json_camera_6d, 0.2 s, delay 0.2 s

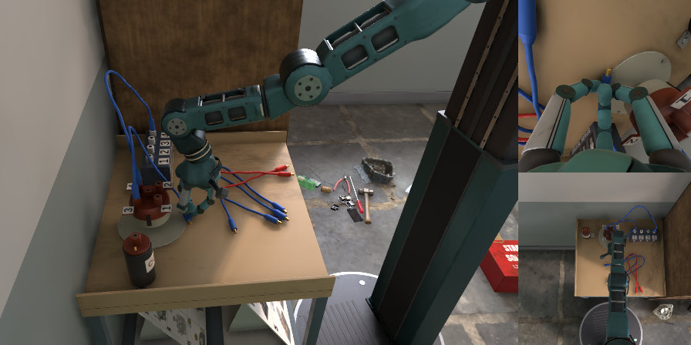R -170 90 977, -31 81 49, -93 -17 -31, 3, tips 0 -13 151, -1 -1 142, 13 -8 127. Base. Camera 705, 5 -79 -62
{"arm": {"position": [-0.170, 0.090, 0.977], "rotation": [0.168, 0.559, -0.812, -0.934, -0.173, -0.312], "gripper": 0.003, "thumb": [0.000, -0.013, 0.151], "index": [-0.001, -0.001, 0.142], "middle": [0.013, -0.008, 0.127]}, "base": [0.000, 0.000, 0.000]}

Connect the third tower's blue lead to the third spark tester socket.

{"arm": {"position": [-0.166, 0.082, 0.972], "rotation": [0.168, 0.559, -0.812, -0.934, -0.173, -0.312], "gripper": 0.002, "thumb": [0.000, -0.007, 0.148], "index": [-0.007, -0.005, 0.138], "middle": [0.011, -0.007, 0.130]}, "base": [0.000, 0.000, 0.000]}
